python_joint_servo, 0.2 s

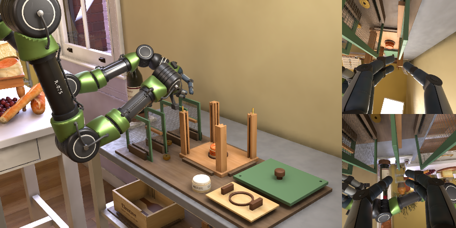R joints -1 5 112 42 -69 -158, 540 -28 210, -4 81 -59, -100 -4 0, 26, tips 0 -22 145, 12 21 147, -12 21 147. L joints -5 28 78 40 -55 -159, 706 -6 200, 3 -81 -59, 100 4 0, 18, tips 0 18 146, 12 -17 147, -12 -17 147. Torso joints 709. Base. Camera -236 -1290 688, 52 78 -34, 82 -57 -6
right.servo_j([-0.025, 0.094, 1.950, 0.741, -1.206, -2.750])
right.gripper.move(0.026)
right.move_thumb(0.000, -0.022, 0.145)
right.move_index(0.012, 0.021, 0.147)
right.move_middle(-0.012, 0.021, 0.147)
left.servo_j([-0.091, 0.483, 1.365, 0.697, -0.966, -2.771])
left.gripper.move(0.018)
left.move_thumb(0.000, 0.018, 0.146)
left.move_index(0.012, -0.017, 0.147)
left.move_middle(-0.012, -0.017, 0.147)
torso.move(0.709)
base.move(0.000, 0.000, 0.000)

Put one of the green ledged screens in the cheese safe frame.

right.servo_j([-0.027, 0.087, 1.941, 0.743, -1.193, -2.758])
right.gripper.move(0.022)
right.move_thumb(0.000, -0.018, 0.145)
right.move_index(0.012, 0.017, 0.147)
right.move_middle(-0.012, 0.017, 0.147)
